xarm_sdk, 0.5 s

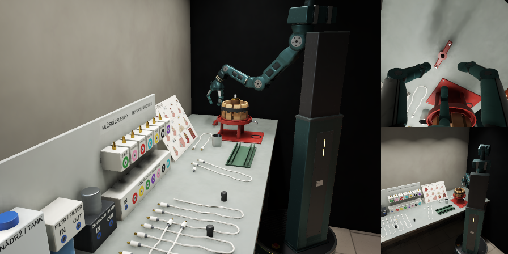R 555 273 163, 0 0 -100, -64 -77 0, 63, tips 0 -40 152, 34 20 152, -35 20 152. Base. Camera -1371 1285 637, 88 -37 -29, -39 -92 -1
arm.set_servo_cartesian([555.3, 273.2, 163.0, -179.9, 0.0, -39.8])
arm.set_gripper_position(364)
arm.move_thumb(0.0, -40.1, 152.1)
arm.move_index(34.3, 19.8, 152.3)
arm.move_middle(-34.7, 20.0, 152.4)
base.move(0.0, 0.0, 0.0)

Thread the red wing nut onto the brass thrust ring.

arm.set_servo_cartesian([555.0, 272.5, 118.3, -179.9, -0.1, -39.8])
arm.set_gripper_position(365)
arm.move_thumb(0.0, -39.9, 152.0)
arm.move_index(34.8, 19.8, 152.4)
arm.move_middle(-35.2, 20.0, 152.5)
